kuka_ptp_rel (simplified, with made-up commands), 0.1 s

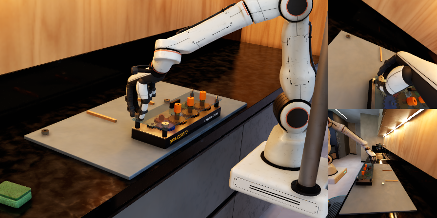R joints -32 2 118 -58 53 70, 555 190 113, 1 1 -100, 91 -41 0, 17, tips 22 48 176, 34 86 178, 9 86 177, -14 57 89, -30 57 80. Torso joints 526. Base. Camera -362 1471 736, 50 -79 -36, -83 -55 5

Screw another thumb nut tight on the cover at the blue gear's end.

PTP_REL {A1 -1.18, A2 3.60, A3 -4.44, A4 -1.54, A5 9.48, A6 4.86}
GRIP(2.1)
SET_ring({ring_x 0.0, ring_y 0.5, ring_z -1.2})
SET_little({little_x -0.3, little_y 0.4, little_z -1.4})
